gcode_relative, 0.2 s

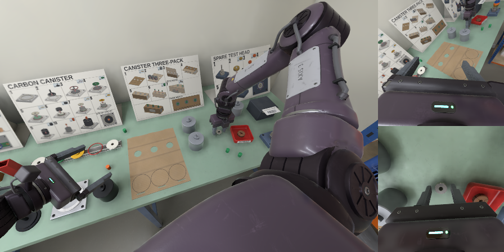R 414 -484 22, 0 0 -100, -32 -95 0, 48. L 456 49 238, 37 -81 -45, -91 -22 -34, 110. Base. Camera 117 -49 653, 51 -40 -76, -61 -79 0

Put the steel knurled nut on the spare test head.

T1 G91 G1 X0.7 Y-0.5 Z-6.2
